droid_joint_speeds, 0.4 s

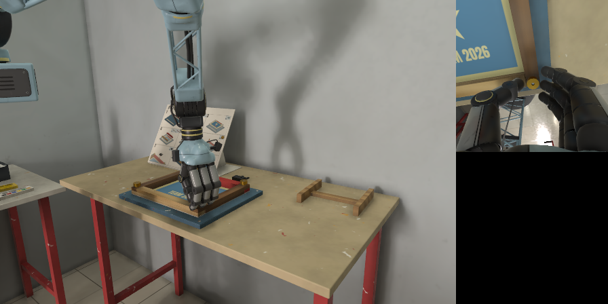R joints 57 74 48 124 79 -48 -33, 533 -118 69, 0 -3 -100, 15 -99 3, 31, tips 0 -28 176, 30 25 178, 0 26 178, -30 26 178. Torso joints 778. Camera 168 -948 433, 48 84 -25, 86 -50 -2

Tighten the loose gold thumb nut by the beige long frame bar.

[-0.08, -0.11, -0.13, 0.02, -0.02, 0.19, -1.52, 0.80, 0.000, 0.000, 0.000, 0.000, 0.000, 0.000, 0.000, 0.000, 0.000, 0.000, 0.000, 0.000, -0.002]
